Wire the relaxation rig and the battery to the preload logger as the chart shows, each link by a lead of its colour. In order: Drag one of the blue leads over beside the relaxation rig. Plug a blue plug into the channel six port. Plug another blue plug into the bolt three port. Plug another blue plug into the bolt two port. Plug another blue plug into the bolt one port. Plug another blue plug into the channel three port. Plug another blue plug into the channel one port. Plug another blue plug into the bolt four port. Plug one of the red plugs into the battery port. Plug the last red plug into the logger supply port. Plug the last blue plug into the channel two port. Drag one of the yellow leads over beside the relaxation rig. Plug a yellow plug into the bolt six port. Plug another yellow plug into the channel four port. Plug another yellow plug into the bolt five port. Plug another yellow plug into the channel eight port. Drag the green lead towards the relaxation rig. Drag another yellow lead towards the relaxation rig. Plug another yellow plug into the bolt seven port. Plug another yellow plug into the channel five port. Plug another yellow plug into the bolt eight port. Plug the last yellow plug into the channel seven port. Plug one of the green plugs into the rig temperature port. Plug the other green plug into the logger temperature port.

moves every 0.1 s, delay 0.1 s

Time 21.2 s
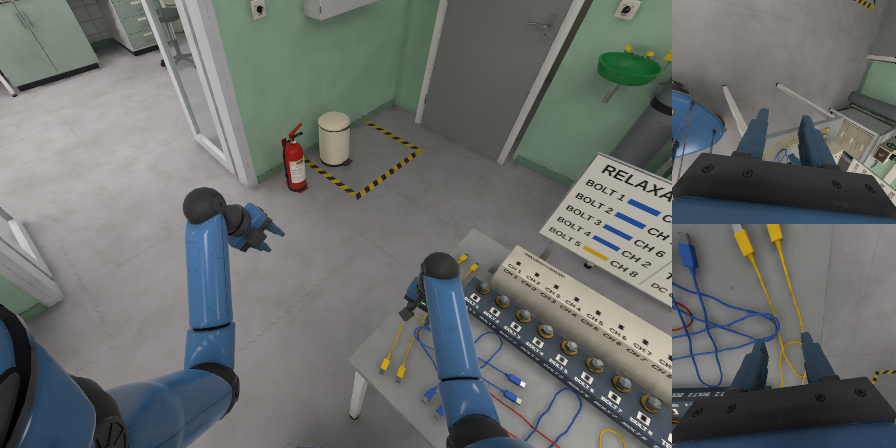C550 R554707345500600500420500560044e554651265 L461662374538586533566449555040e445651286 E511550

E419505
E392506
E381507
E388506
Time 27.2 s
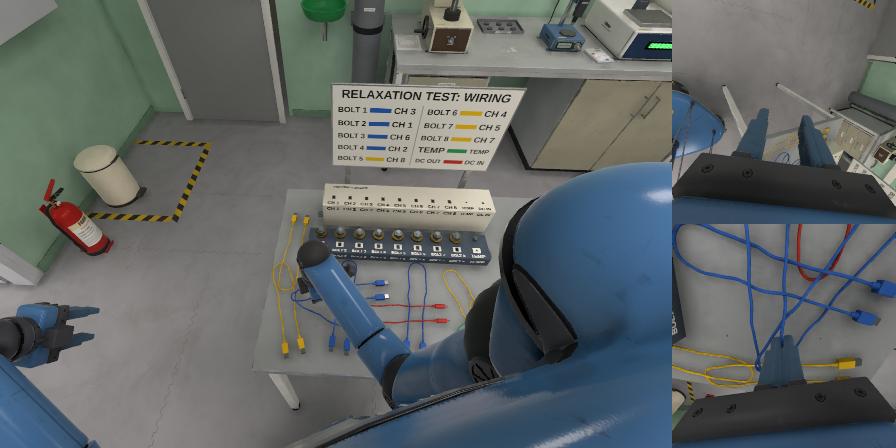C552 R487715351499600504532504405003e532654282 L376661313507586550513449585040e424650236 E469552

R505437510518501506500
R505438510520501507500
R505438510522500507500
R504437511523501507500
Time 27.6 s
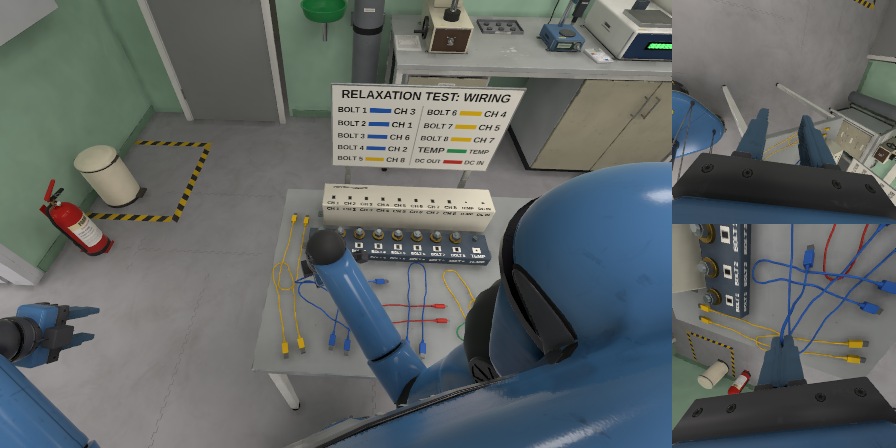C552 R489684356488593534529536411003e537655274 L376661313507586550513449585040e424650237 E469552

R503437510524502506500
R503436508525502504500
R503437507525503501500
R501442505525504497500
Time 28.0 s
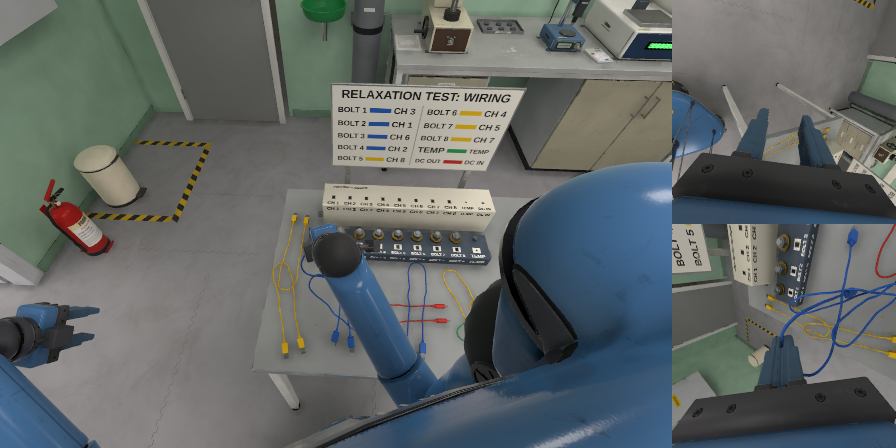C552 R491656359484574565524567430003e541655268 L376661313507586550513449585040e424650237 E469552

R500447504524505493500
R501455505522506490500
R502463505520507488500
R501470503517507487500
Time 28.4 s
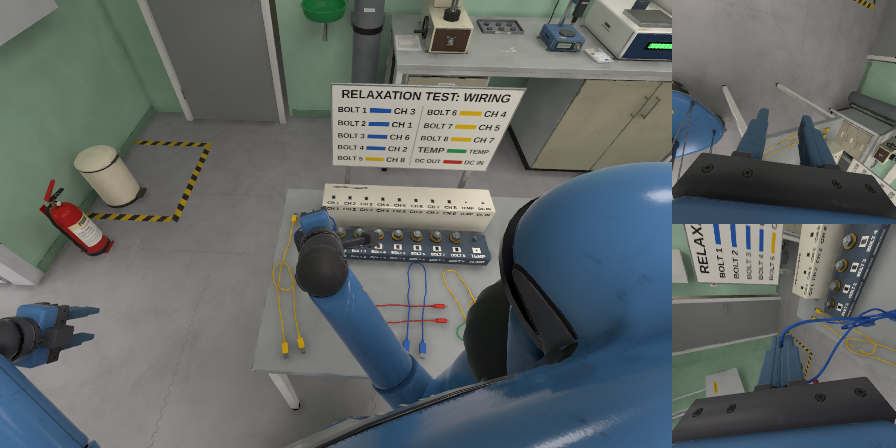C552 R492634361497549587528584454003e541655269 L376661313507586550513449585040e424650237 E469552

R501476502514507487500
R501481501511506489500
R500485499508504492500
R500492499505502496500
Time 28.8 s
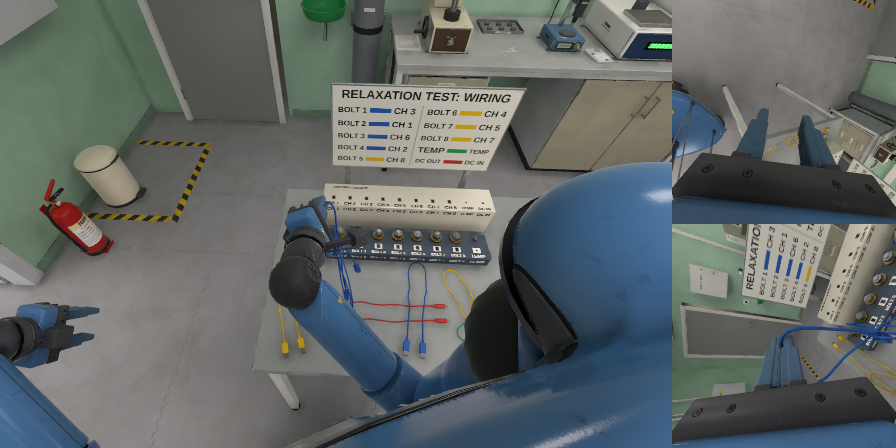C552 R492624362513530595540586467003e538655272 L376661313507586550513449585040e424650237 E469552

hold
hold
hold
hold
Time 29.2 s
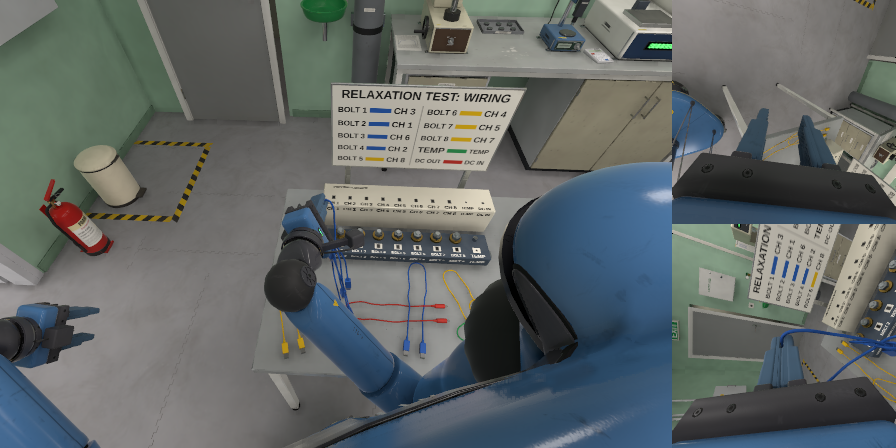C552 R492623362514527595541586470003e537655272 L376661313507586550513449585040e424650237 E469552

R500499500
hold
hold
hold
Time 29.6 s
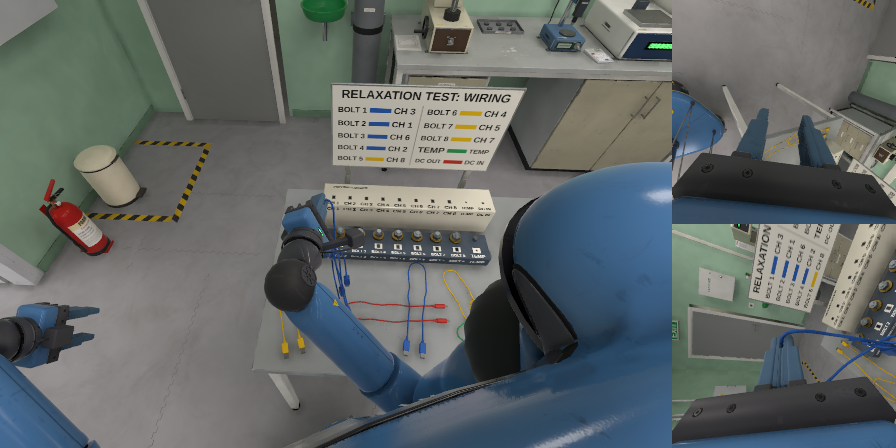C552 R492623362514527595541586469003e537655272 L376661313507586550513449585040e424650237 E469552

hold
hold
hold
hold
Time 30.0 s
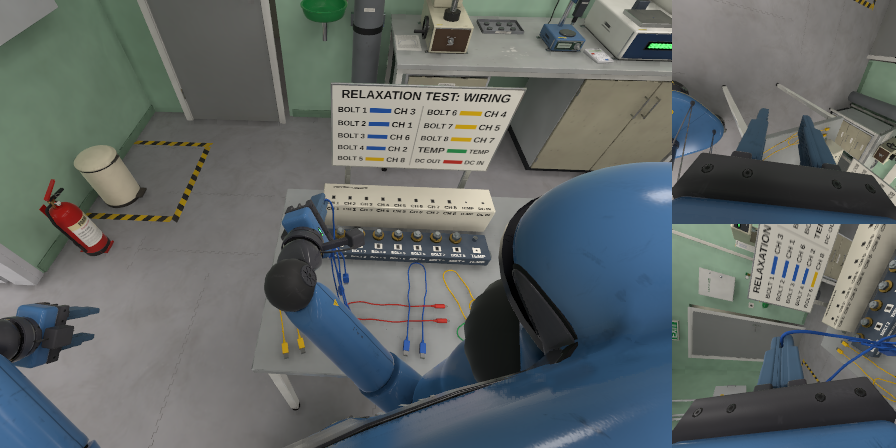C552 R492623362514527595541586469003e537655272 L376661313507586550513449585040e424650237 E469552

hold
hold
hold
hold
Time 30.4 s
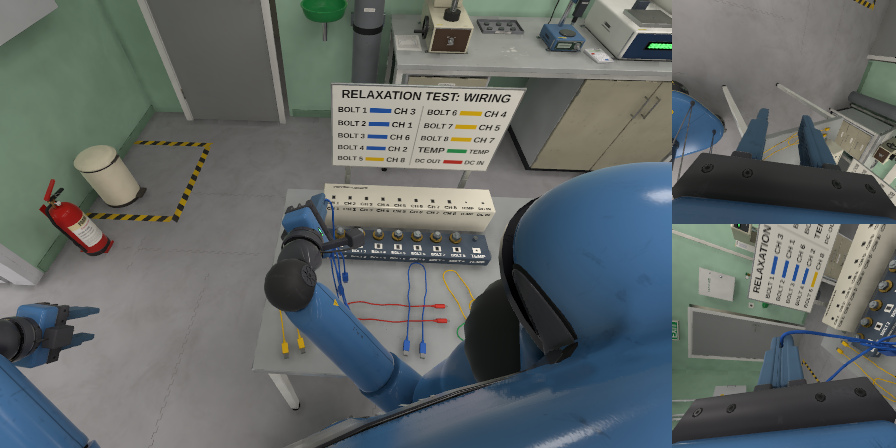C552 R492623362514527595541586469003e537655272 L376661313507586550513449585040e424650237 E469552

hold
hold
hold
hold
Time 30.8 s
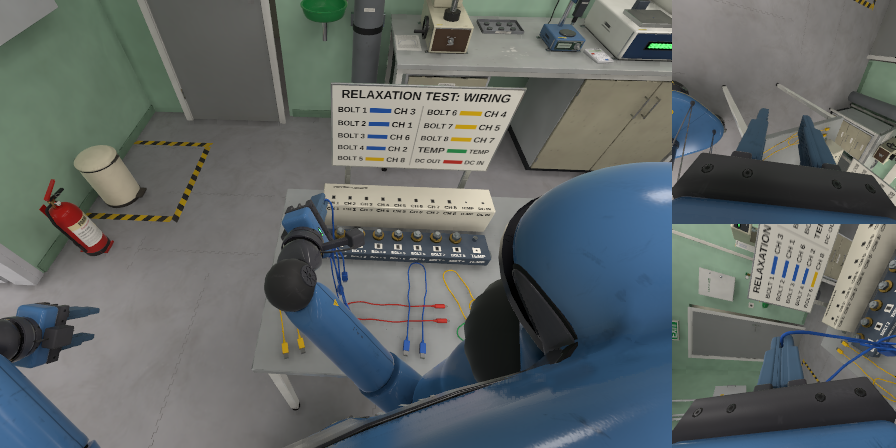C552 R492623362514527595541586469003e537655272 L376661313507586550513449585040e424650237 E469552

hold
hold
hold
R494499498
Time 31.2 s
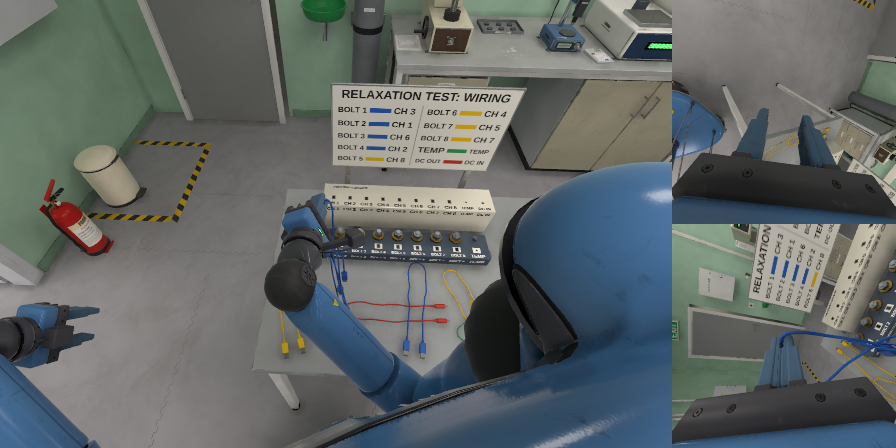C552 R492623362514527595541586469003e537655272 L376661313507586550513449585040e424650237 E469552

R486498496
R477498494
R471499494
R469503495
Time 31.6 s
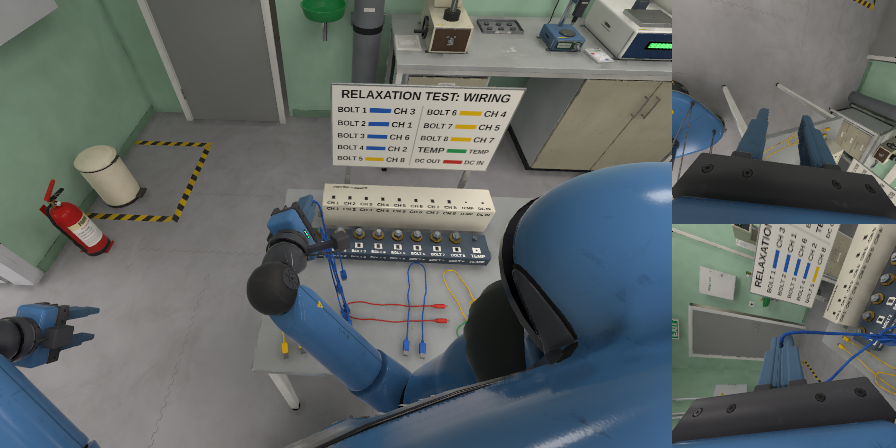C552 R484622360514527595541586470003e533655274 L376661313506586550513449585040e423650237 E469552

R470507497
R475514502
R480520506
R486519506
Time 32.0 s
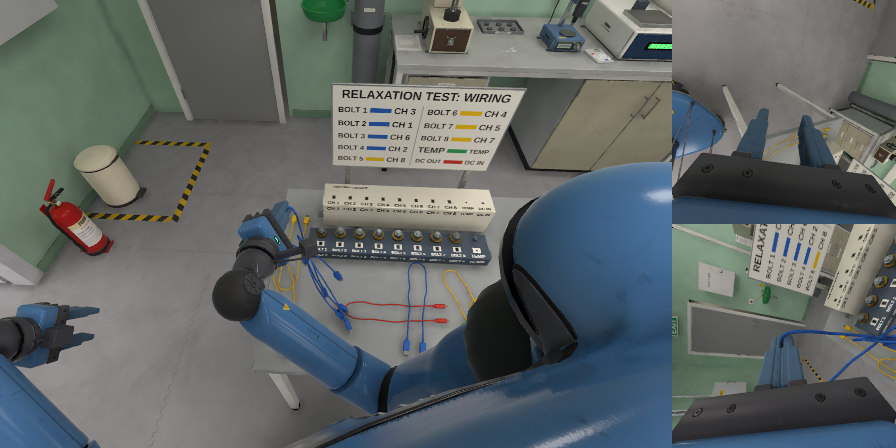C552 R472627360515527595541586469003e526654277 L376661313507586550513449585040e424650237 E469552

R492514505
R496507503
hold
hold
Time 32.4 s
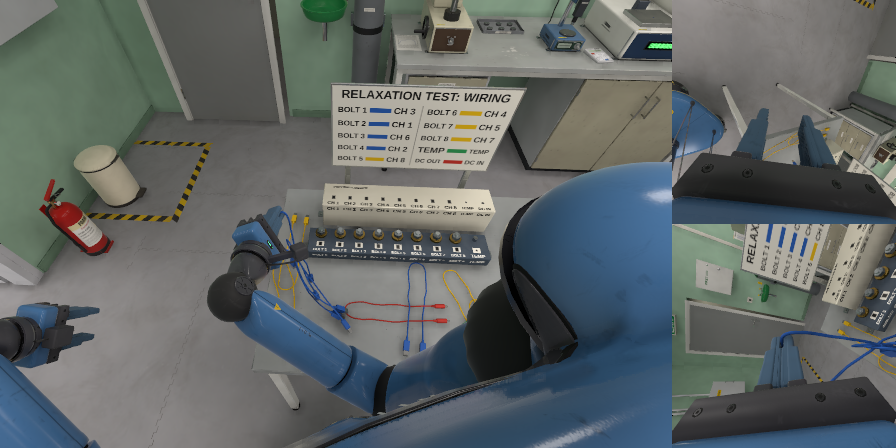C552 R469632362515527595541586469003e525654277 L376661313507586550513449585040e424650237 E469552

hold
hold
hold
hold
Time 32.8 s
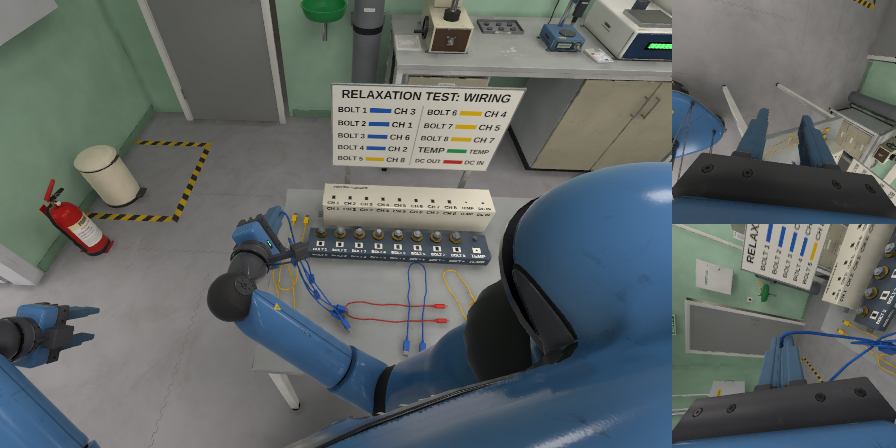C552 R469632362514527595541586469003e525654277 L376661313507586550513449585040e424650237 E469552

hold
hold
hold
hold
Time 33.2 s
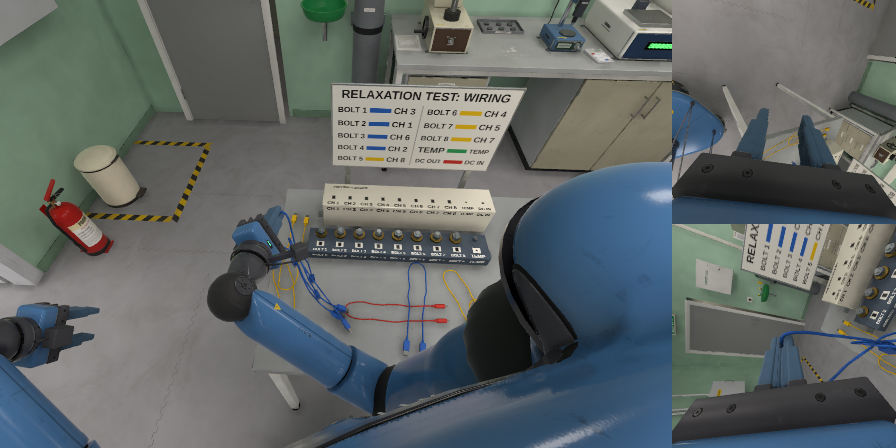C552 R469632362514527595541586469003e525654277 L376661313507586550513449585040e424650237 E469552

R508501506498500503500
R516503512495500507500
R526504518493501512500
R533506522491501515500
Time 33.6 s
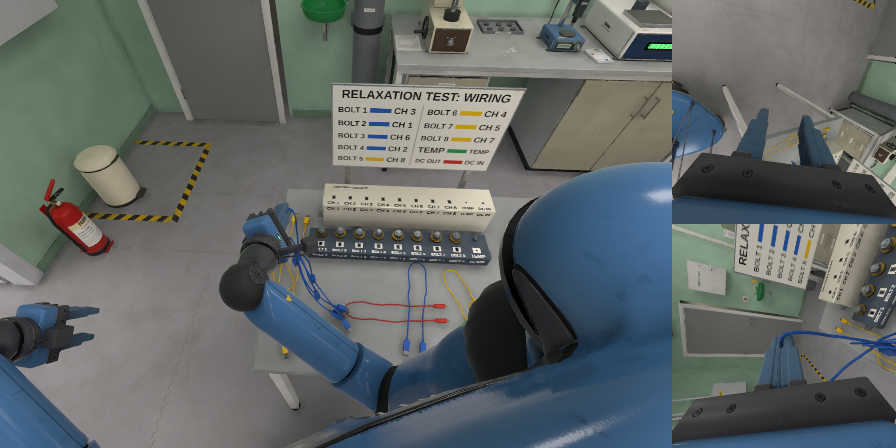C552 R474633365512533594535587465003e527654277 L376661313507586550513449585040e424650237 E469552

R535507521491503516500
R534506517492505516500
R530506512494509516500
R527506508495514515500
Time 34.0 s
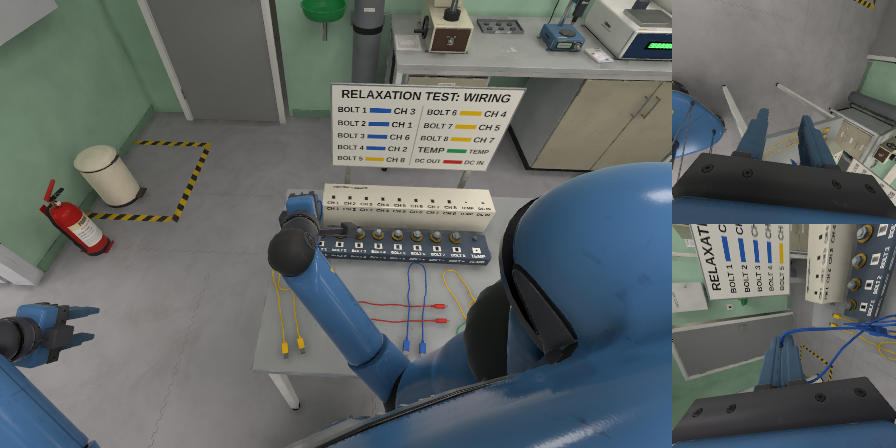C552 R488636374507547588510587453003e531655278 L376661313507586550513449585040e423650236 E469552

R526506505496515514500
R527506504496515514500
R528507503496515514500
R528507502496515514500
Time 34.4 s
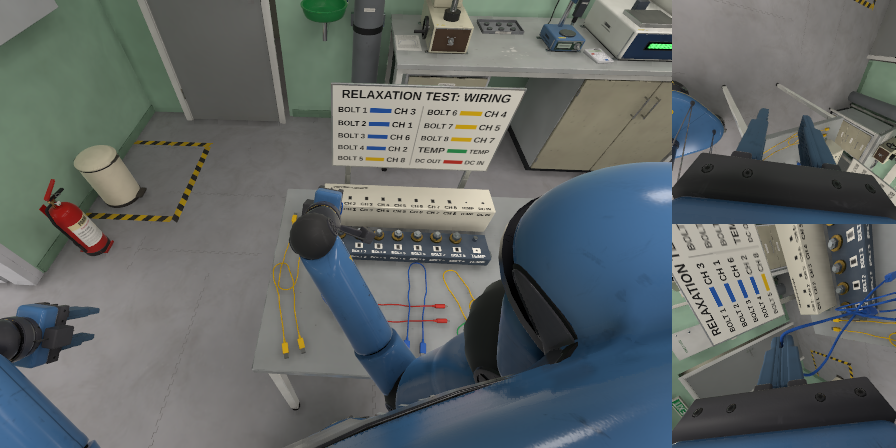C552 R501639377515555582479583448003e533655279 L376661313507586550513449585040e424650237 E469552

R527508500496515515500
R528509499496516515500
R529510499496516513500
R530512498497516513500
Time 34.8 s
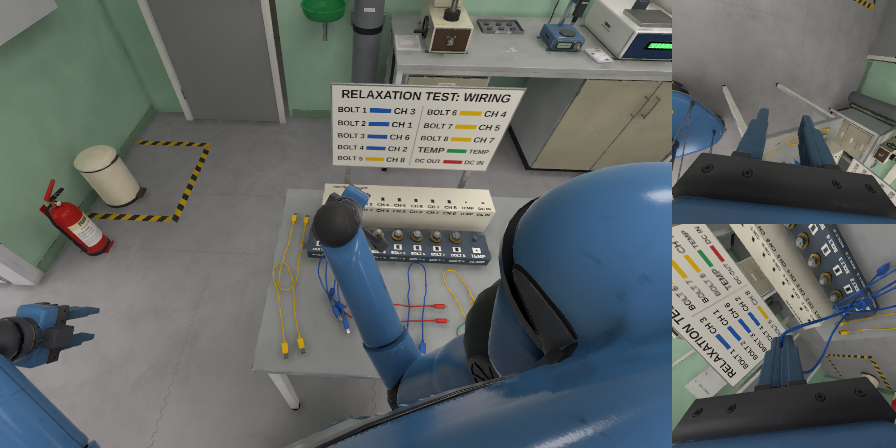C552 R513643377520564574450572452003e534655279 L376661313507586550513449585040e424650237 E469552

R530513498497516513500
R530514498497516513500
R529515497497516513500
R529515496497517513500
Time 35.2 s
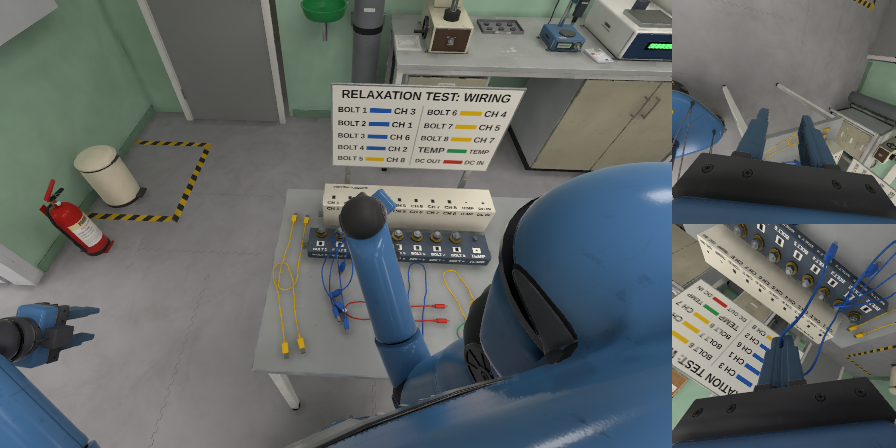C552 R526649376524572566426557465003e536655278 L376661313507586550513449585040e424650237 E469552

R529516497497517513500
R528517497497516513500
R529518496497517512500
R531520496497518510500
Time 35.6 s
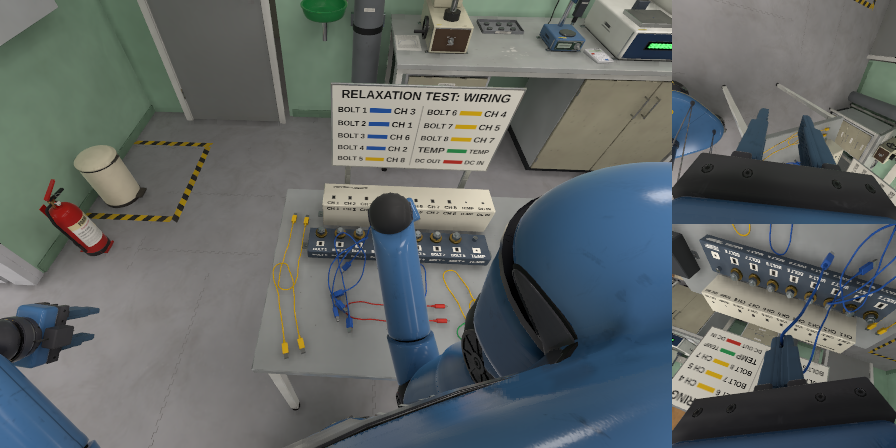C552 R539657374524579556409539484003e538655277 L376661313507586550513449585040e424650237 E469552

R531521496497518510500
R531521496497519510500
R531521496497519510500
R531521496497518510500
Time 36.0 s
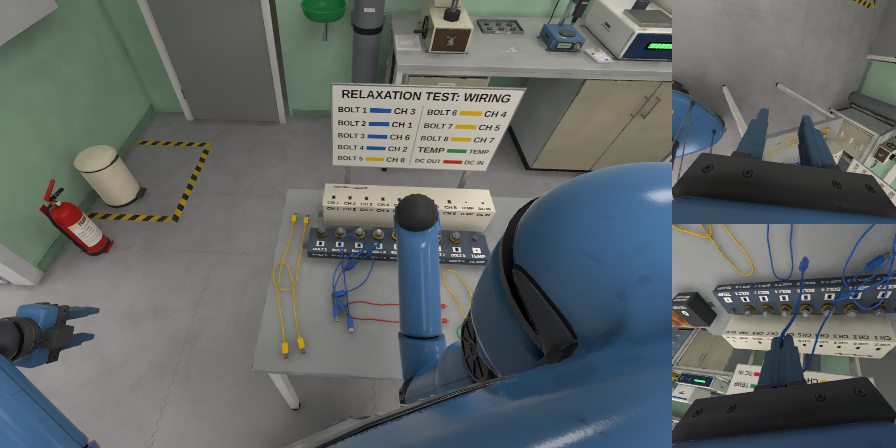C552 R553667373525586545403523510003e539655276 L376661313507586550513449585040e424650237 E469552

R531521496497518510500
R531521496497518509500
R533522496497519507500
R536522497497519506500
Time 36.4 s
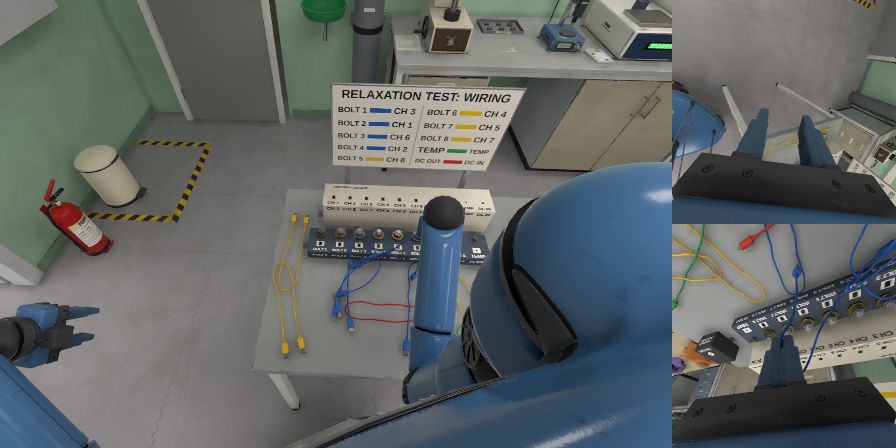C552 R567676371523591534407510536003e541655279 L376661313507586550513449585040e424650237 E469552

R537522497497518505500
R537522496496518505500
R537521496496519505500
R536520496496518505500
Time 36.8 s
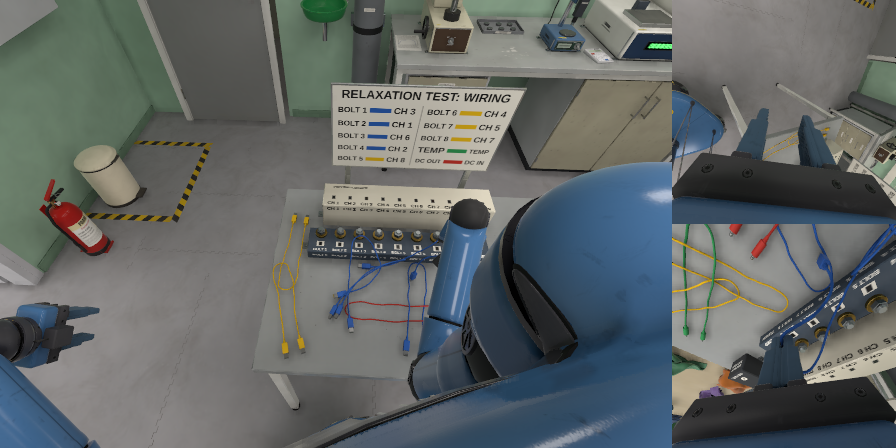C552 R583687369522595522420505560003e544654284 L376661313507586550513449585040e424650237 E469552

R529517497497515504500
R520511498498511502500
R510505499
R503501499500501500500
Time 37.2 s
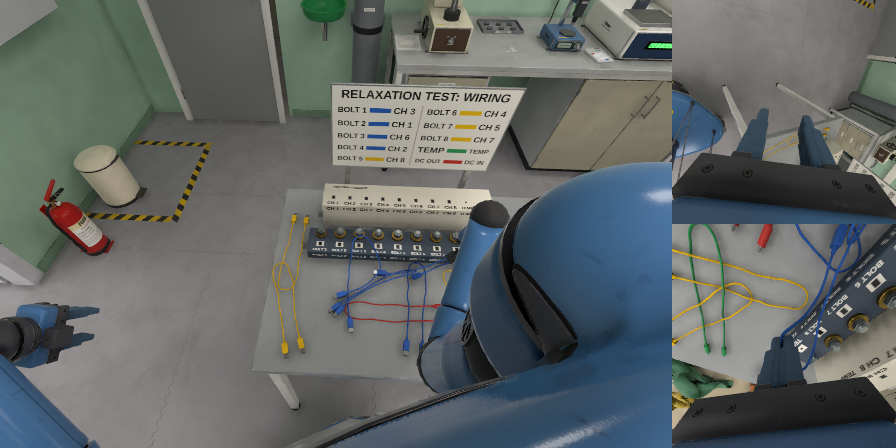C552 R595693368521597514434504575003e548653289 L376661313507586550513449585040e423650236 E469552

hold
hold
hold
hold
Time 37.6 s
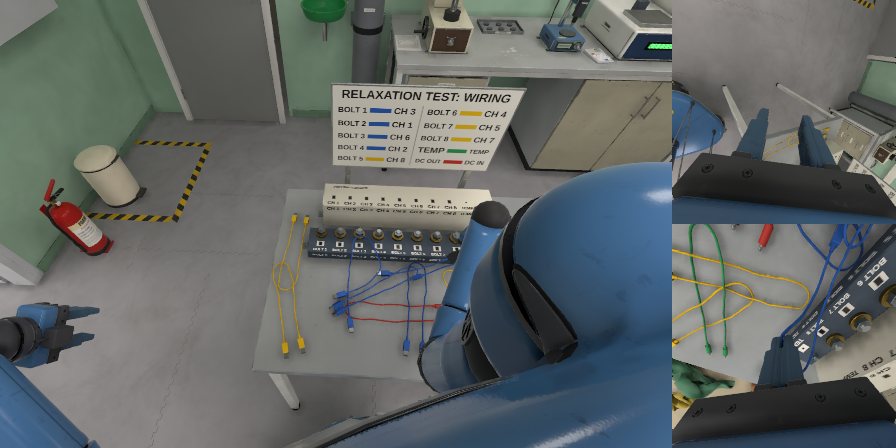C552 R595693368521597514434504575003e549653290 L376661313507586550513449585040e424650237 E469552

R507502499499502501500
R515505497499504502500
R523508496499506502500
R529510495499507502500
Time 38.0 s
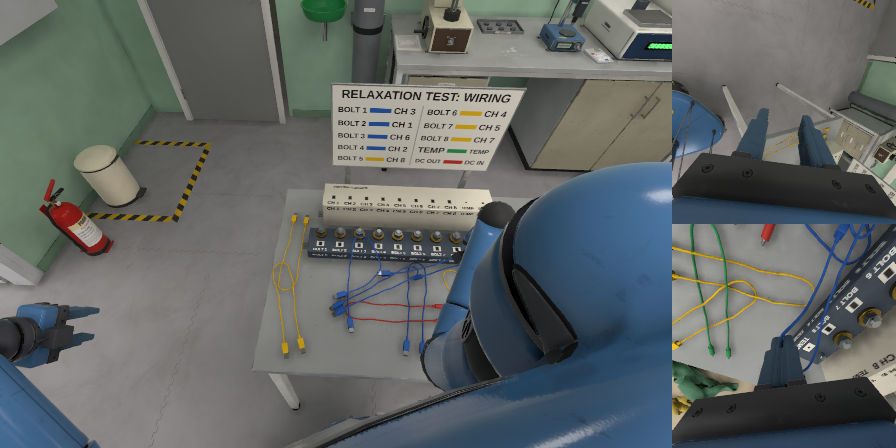C552 R600695367520597512437503578003e550652291 L376661313507586550513449585040e424650237 E469552

R532511494499507503500
R533511494499508503500
R532512495499508503500
R531513496499508503500
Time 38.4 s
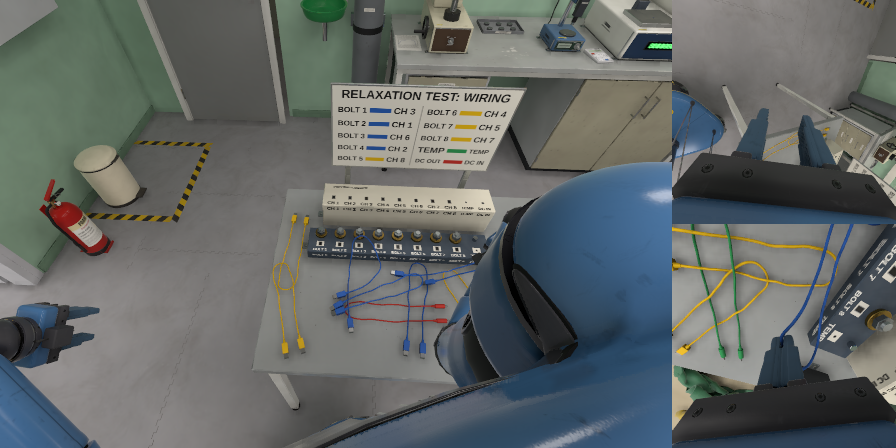C552 R614700365516598508447502585003e556650295 L376661313507586550513449585040e424650237 E469552

R531513496498507502500
R531514496498506501500
R530515497498505501500
R530516497498505502500
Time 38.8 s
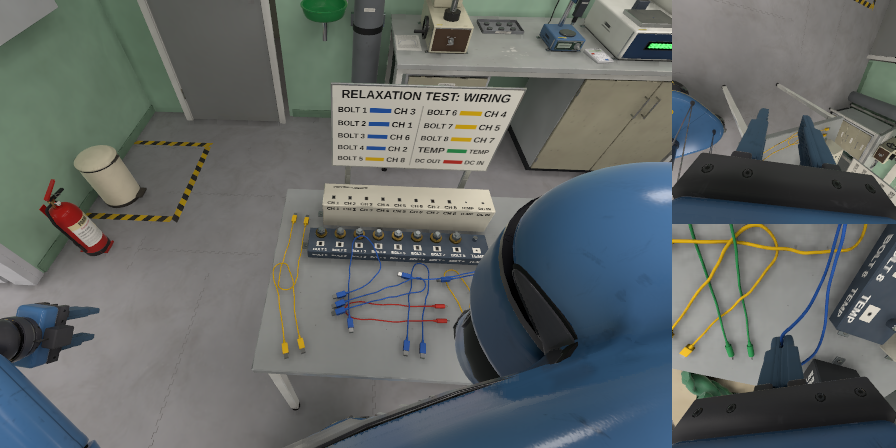C552 R627707363513599504456503590003e565646301 L376661313507586550513449585040e424650237 E469552

R530517498498506502500
R528517498499506502500
R523513499499504501500
R516508499499503500500
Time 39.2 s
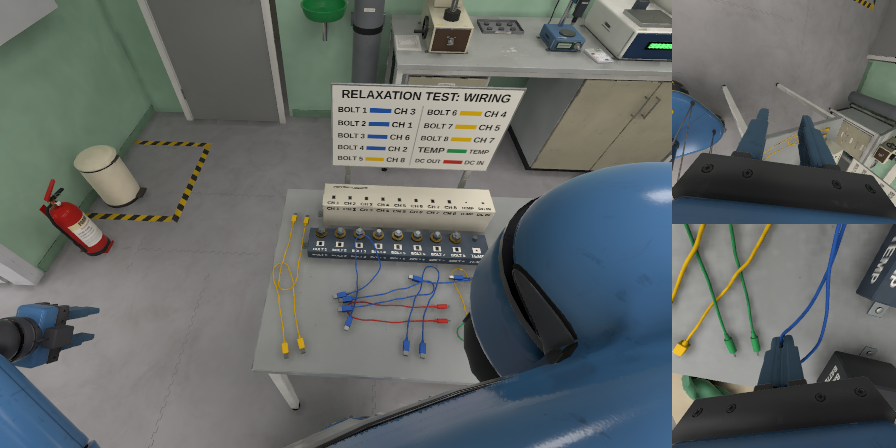C552 R640715362510600500463504593003e577639307 L376661313507586550513449585040e424650237 E469552

R508504499
hold
hold
hold
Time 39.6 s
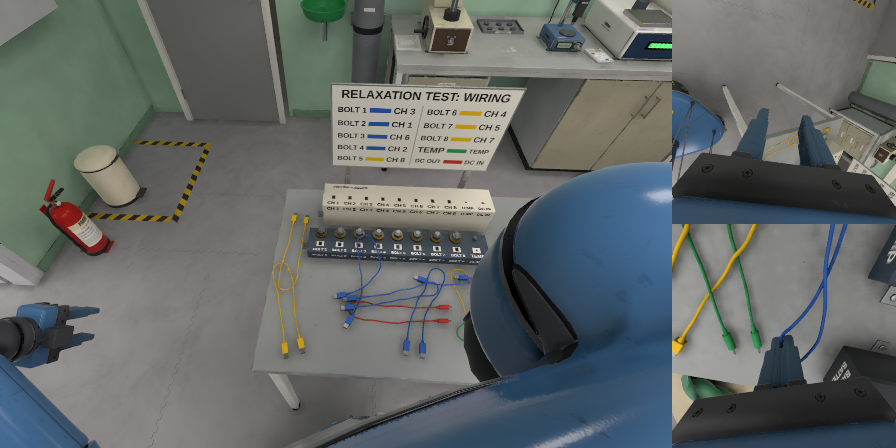C552 R643716362510599499465504594003e582635310 L376661313507586550513449585040e424650237 E469552

hold
R500498500
R498489500503500502500
R495477500507500503500
